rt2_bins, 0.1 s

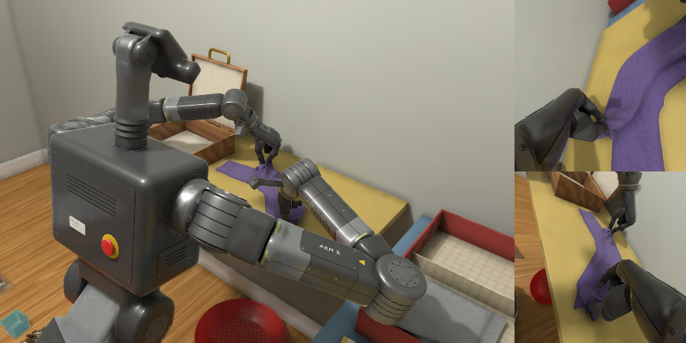R 391 -163 25, 3 3 -100, 79 62 4, 19, tips 15 22 125, 16 68 126, 6 44 72, -10 40 63, -21 39 57. L 582 24 36, 11 9 -99, -60 80 1, 0, tips 14 -35 125, 17 -50 125, 6 -45 63, -10 -43 56, -22 -42 51. Base. Camera -426 -638 733, 70 49 -52, 59 -81 3

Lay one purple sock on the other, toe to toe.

0 129 129 128 130 127 128 176 128 130 129 128 128 129 128 128 130 128 128 129 128 128 128 128 128 128 128 128 128 255 128 128 128 128 128 128 128 128 128 128 128 128 128 128 128 128 128 128
